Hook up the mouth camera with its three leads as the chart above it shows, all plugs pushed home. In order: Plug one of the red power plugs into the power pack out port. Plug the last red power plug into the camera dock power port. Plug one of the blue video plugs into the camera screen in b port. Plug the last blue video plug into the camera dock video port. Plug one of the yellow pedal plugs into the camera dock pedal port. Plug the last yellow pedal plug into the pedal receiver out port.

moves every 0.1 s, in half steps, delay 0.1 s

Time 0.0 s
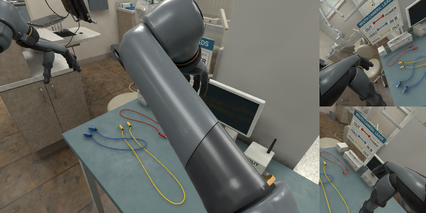C536 R517568350500600499552501585096t517487622i529606624m506607625r482607621e530559250 L418579401500600500447500415096t517513622i529394623m506393625r482393621e326576371

hold
R500494500 L500494500
R500480500e500482500 L500480500e500482500
R500464500e500464500 L500466500e500464500
R499456499e500456500 L499456499e500456500
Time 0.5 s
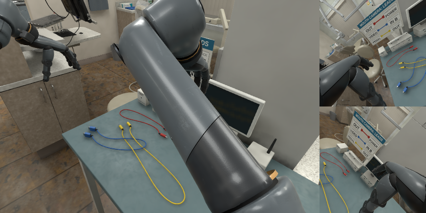C536 R517565350500600499552501585096t517487622i529606624m506607625r482607621e529557250 L418576401500600500447499415096t517513622i529394623m506393625r482393621e326574371

R499458499e500458500 L499456499e500458500
R500464500e500460497 L500464500e499460499
R500480500e500474497 L500480500e497476497
hold
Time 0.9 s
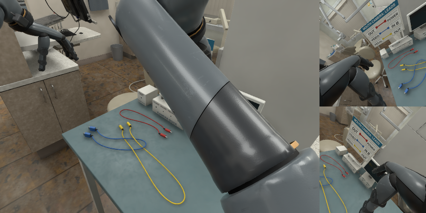C536 R517557350500600499552501585096t517487622i529606624m506607625r482607621e529548250 L418568401500600500447500415096t517513622i529394623m506393625r482393621e326565371

L500500500
hold
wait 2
Rm500498500
Rm500481499r501490501
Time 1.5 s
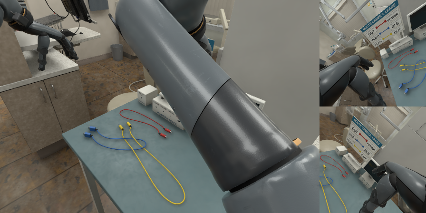C536 R517556350500600499552501585096t517487622i529606623m506607625r482607621e529547250 L418567401500600500447499415096t517513622i529394623m506393625r482393621e326564371

Rm500456486r504458495
Ri500499500m500444464r505437468
Rm500458457r504448448
Rm500481468r501476454
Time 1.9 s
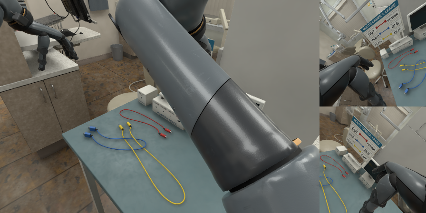C536 R517556350500600499552501585086t517487622i529606624m506574618r485579620e529547250 L418567401500600500447499415096t517513622i529394623m506393625r482393621e326564371

Rr500496476
Rm500498494r500500492
Rm500500496
hold
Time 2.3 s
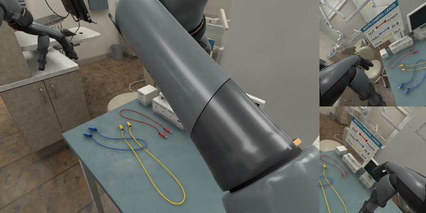C536 R517556350500600499552501585071t517487622i529605624m506544578r487540568e529547250 L418567401500600500447499415096t517513622i529394623m506393625r482393621e326564371

R500500503501498499500
R498498510504492496500
R497498517507488493500
R497496523512484489500
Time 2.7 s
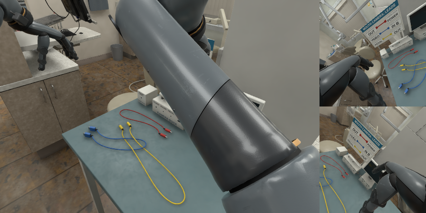C536 R517556351501600501550499587071t517487622i529605624m506544575r487540567e530547250 L418567401500600500447499415096t517513622i529394623m506393625r482393621e326564371

R495494530514480486500
R491492534517474483500e500500494
R488490537519470479500e500500492
R485486539522466474500e500502494
